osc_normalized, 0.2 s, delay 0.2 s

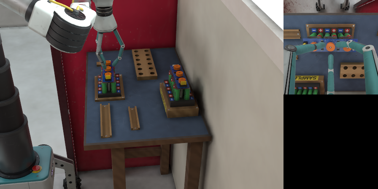R 434 -30 111, 0 0 -100, 52 86 0, 32, tips 0 -22 199, 20 11 199, -19 11 199. Camera 410 -1320 804, 10 83 -55, 99 -12 -1

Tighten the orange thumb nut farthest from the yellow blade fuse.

[0.001, 0.108, -0.060, 0.001, 0.001, 0.385, 0.63, 0.000, 0.000, 0.000, 0.000, 0.000, 0.000, 0.000, 0.000, 0.000]
